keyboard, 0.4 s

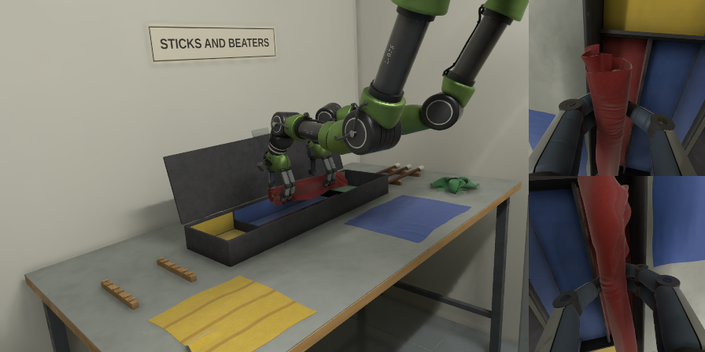R 175 381 1409, 10 99 -10, 68 -14 -72, 10, tips 0 -13 145, 12 13 146, -12 14 147. L 29 381 1272, 10 99 -10, -68 14 72, 0, tips 0 5 143, 12 -7 145, -12 -8 145. Base. Camera 1295, -2 24 97, 100 8 0

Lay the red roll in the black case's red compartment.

R> a1 f8 w1 x10 L> f8
